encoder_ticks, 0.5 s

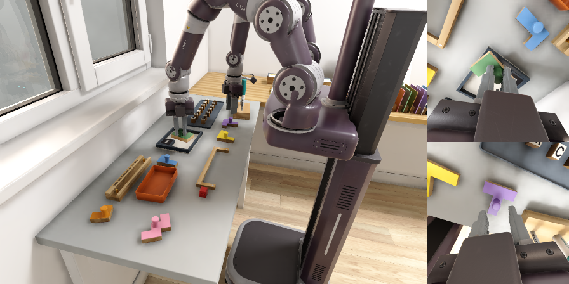R joints -2 21 26 126 -1 7 -36, 328 -181 80, 1 0 -100, 63 -78 0, 37. L joints -11 28 27 97 0 27 133, 434 114 88, 0 0 -100, 86 51 0, 16. Torso joints 692. Base. Camera 53 854 518, 28 -82 -50, -94 -34 3
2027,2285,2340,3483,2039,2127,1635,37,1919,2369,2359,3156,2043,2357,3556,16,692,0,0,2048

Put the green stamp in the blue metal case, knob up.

2028,2286,2340,3483,2043,2128,1630,37,1893,2417,2352,3107,2048,2358,3704,0,692,0,0,2048
